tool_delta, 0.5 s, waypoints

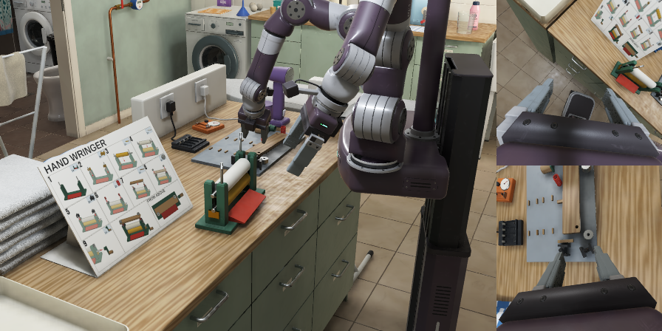R 25 700 1836, 4 86 51, 93 16 -34, 55. L 94 472 1130, -47 87 14, -1 -16 99, 94. Base. Camera 836, 0 40 92, 100 0 0

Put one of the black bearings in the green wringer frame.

R506502533499504465500 L500500500 B500500500
